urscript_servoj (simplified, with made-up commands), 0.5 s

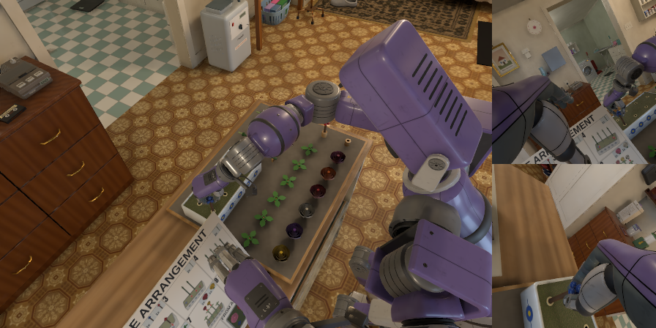R joints 121 4 -86 81 56 -68 38, 589 143 126, 16 -11 -98, 76 65 5, 0, tips 16 36 124, 17 55 125, 6 45 67, -10 41 59. L joints 136 117 -59 127 123 -62 -2, 343 350 352, 40 -26 -88, -83 29 -47, 96, tips 15 12 123, 21 -106 124, 4 -106 125, -13 -107 122. Torso joints 339. Base. Camera 223 503 909, 33 -52 -78, -88 -46 -7
right: servoj([2.1154, 0.0765, -1.4985, 1.4170, 0.9716, -1.1833, 0.6676])
right: rq_move(255)
right: set_thumb([0.016, 0.036, 0.124])
right: set_index([0.017, 0.055, 0.125])
right: set_middle([0.006, 0.045, 0.067])
right: set_ring([-0.010, 0.041, 0.059])
left: servoj([2.3677, 2.0422, -1.0306, 2.2134, 2.1466, -1.0859, -0.0303])
left: rq_move(0)
left: set_thumb([0.015, 0.012, 0.123])
left: set_index([0.021, -0.106, 0.124])
left: set_middle([0.004, -0.106, 0.125])
left: set_ring([-0.013, -0.107, 0.122])
set_torso([0.339])
set_base([0.000, 0.000, 0.0000])

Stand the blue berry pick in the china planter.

right: servoj([2.0830, 0.0783, -1.5460, 1.4181, 0.9330, -1.1376, 0.7001])
right: set_thumb([0.016, 0.041, 0.123])
right: set_index([0.017, 0.049, 0.124])
left: servoj([2.3683, 2.0390, -1.0239, 2.2102, 2.1478, -1.0905, -0.0273])
set_torso([0.337])
